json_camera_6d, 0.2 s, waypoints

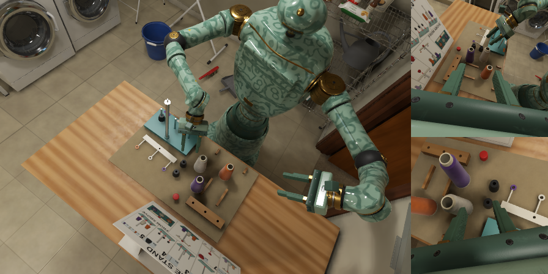R -62 46 960, -15 88 44, -99 -12 -11, 46. L 237 141 715, -81 -11 57, 43 -77 47, 50. Base. Camera 994, 15 -46 -88
{"right": {"position": [-0.062, 0.046, 0.960], "rotation": [0.042, 0.453, -0.891, -0.987, -0.118, -0.107], "gripper": 0.046}, "left": {"position": [0.237, 0.141, 0.715], "rotation": [-0.388, -0.634, -0.669, 0.434, -0.766, 0.475], "gripper": 0.050}, "base": [0.000, 0.000, 0.000]}

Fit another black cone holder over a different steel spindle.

{"right": {"position": [-0.080, 0.076, 0.989], "rotation": [0.016, 0.467, -0.884, -0.983, -0.153, -0.098], "gripper": 0.046}, "left": {"position": [0.237, 0.141, 0.715], "rotation": [-0.387, -0.634, -0.669, 0.434, -0.766, 0.474], "gripper": 0.050}, "base": [0.000, 0.000, 0.000]}
